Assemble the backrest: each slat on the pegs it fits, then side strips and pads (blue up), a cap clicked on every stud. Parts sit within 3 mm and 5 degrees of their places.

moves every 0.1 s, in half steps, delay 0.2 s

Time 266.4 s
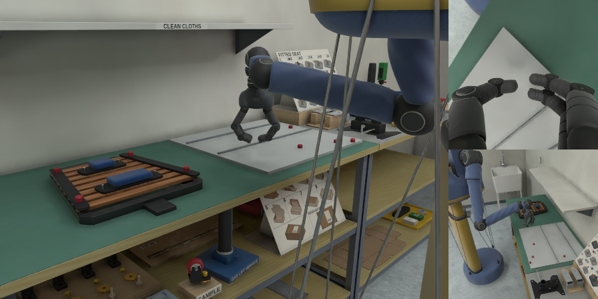C516 R528589582499600499401499516018t500479659i515519660m485519660e621550506

R582498566503516499500e504500500
R580498565501516498500e504498511
R580496565501516498500e500498513
R580498565501516498500e498498514
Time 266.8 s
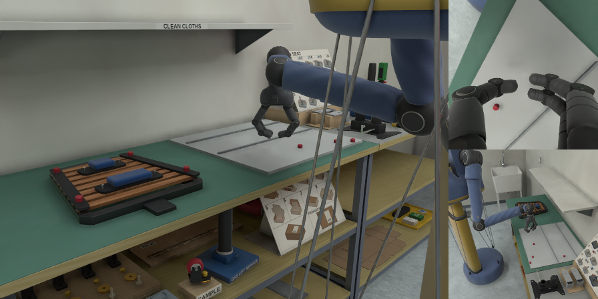C516 R546589597499600499404499528018t500479659i515519660m485519660e623549505

R575500563501516498500
R567504555502514496500
R553514542503510497500
R539522531503508499500
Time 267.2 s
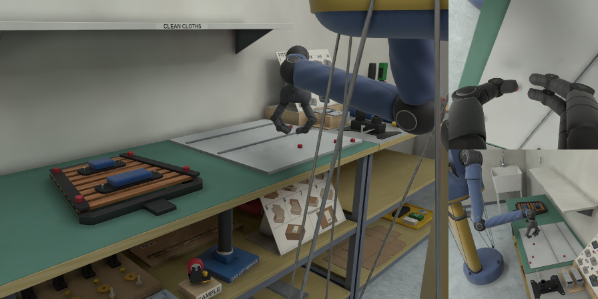C516 R563590611499600499408499539018t500479659i515519660m485519660e623549507

R521524516
R506520505
R502510501
hold
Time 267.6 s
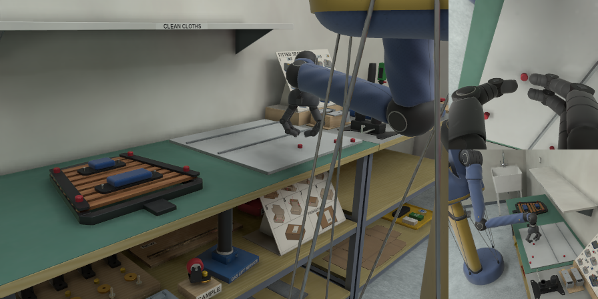C516 R571595617499600499410500543018t500479659i515519660m485519660e618551506

R501498498
hold
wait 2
R499508497e494502504
R499520497500502500500e487504500
